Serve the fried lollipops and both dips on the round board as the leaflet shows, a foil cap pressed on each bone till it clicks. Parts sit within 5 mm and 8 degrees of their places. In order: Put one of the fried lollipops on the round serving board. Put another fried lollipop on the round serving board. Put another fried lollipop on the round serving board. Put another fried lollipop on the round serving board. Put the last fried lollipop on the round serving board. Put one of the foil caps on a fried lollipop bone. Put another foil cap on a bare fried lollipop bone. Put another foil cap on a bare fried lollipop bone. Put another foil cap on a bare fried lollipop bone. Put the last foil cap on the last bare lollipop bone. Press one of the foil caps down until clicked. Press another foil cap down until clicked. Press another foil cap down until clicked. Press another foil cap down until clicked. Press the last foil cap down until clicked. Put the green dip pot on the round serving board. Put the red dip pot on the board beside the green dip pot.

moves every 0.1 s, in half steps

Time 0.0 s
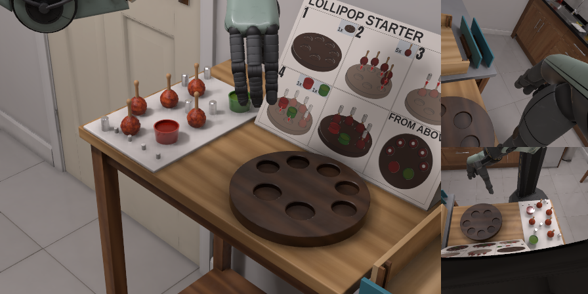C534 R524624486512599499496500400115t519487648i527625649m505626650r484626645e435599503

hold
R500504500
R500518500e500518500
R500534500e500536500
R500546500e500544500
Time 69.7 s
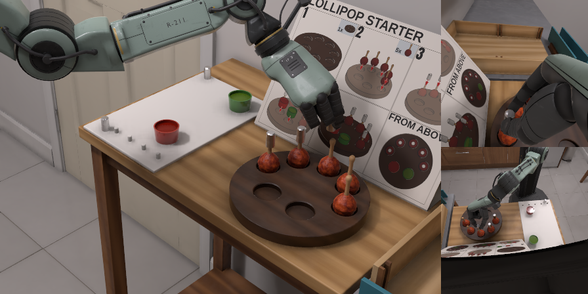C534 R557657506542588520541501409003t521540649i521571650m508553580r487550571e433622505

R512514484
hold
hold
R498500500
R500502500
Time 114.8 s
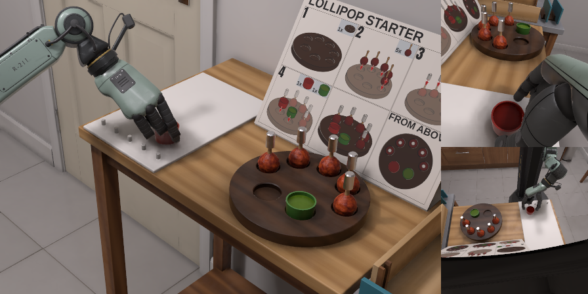C534 R478681535536590525558500418041t519515649i519598650m507553590r486549580e369658498

R506506504t500504500i500495500
R504504502t500504500i500495500
R502502502t500504500i500495500
Rt500504500i500495500
Rt500504500i500494500
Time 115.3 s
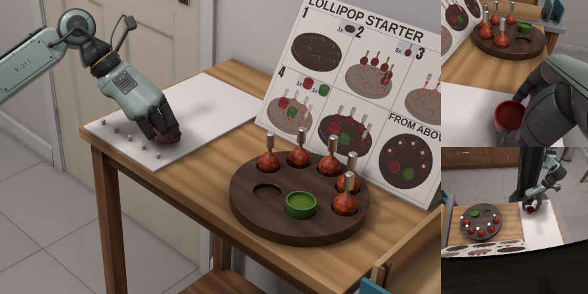C534 R479681536536590526558500418033t519520649i520591650m507552590r486549580e369658498

R500500500t500504500i500494500
Rt500499500i500498500
Rt501503499i501495499m500500499r500500499
R502498500t501508499i501492499m501500496r500500496
R506486494t501510499i501491499
R516472484500504500500t501510499i501491499m500500496r500500496
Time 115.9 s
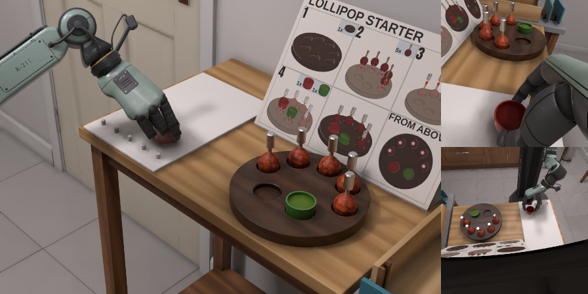C534 R479680535536590525558500418030t520522649i520588650m508552586r486549576e370658499

R536474466500508500500t501510499i501490499m500500496r500500497
R554484448498512500500i501490498m500500496r500500497
R564490438498516500500m500500496r500501497
R566490434500518500500
R566488434500518500500m500500496r500501497
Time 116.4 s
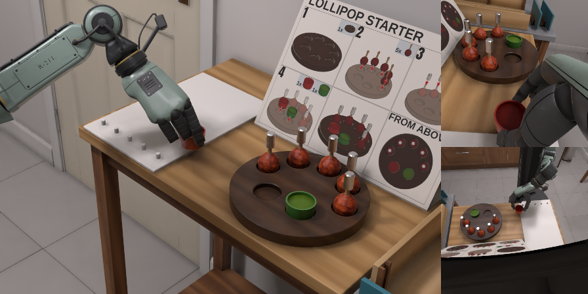C534 R494676521538590521547501412029t520522649i520588650m508552581r486549572e381656501

R566486436498516498500
R568488434498516498500t500510499m500500497r500501497
R568488434500516500500m500501498
R568488434500518500500
R566488436498518498500i501491499m500501499r500501499
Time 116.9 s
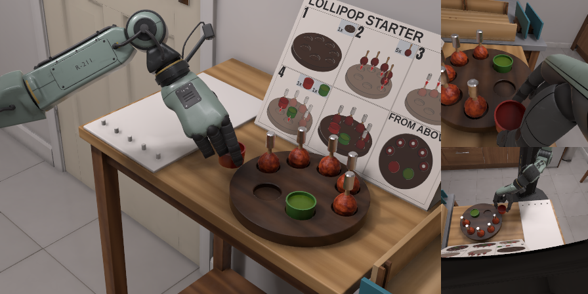C534 R513673502540590515533501406030t519522649i520587650m508553576r486551568e397650500

R564492438498516498500
R560496442498516498500
R544508456500512498500
R528518472500508500500
R512512486498506500500
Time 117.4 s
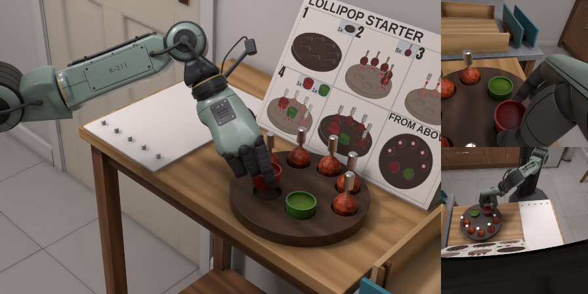C534 R527674488542590509521500402030t519522649i520588650m508554576r486552568e410643498

R502502498
R500498502500500498500
hold
R500502500
R500506500
